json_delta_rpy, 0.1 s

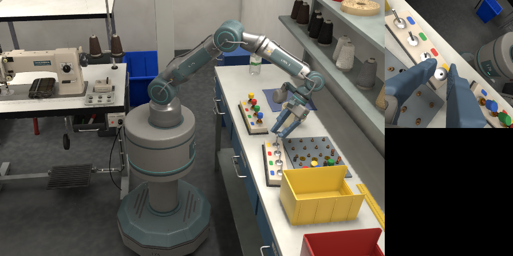R 528 -210 104, -52 -27 -81, -63 76 15, 27. Camera 357 -1580 1025, -10 82 -56, 99 12 0

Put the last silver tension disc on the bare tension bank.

{"arm": {"grip": 0.25}}
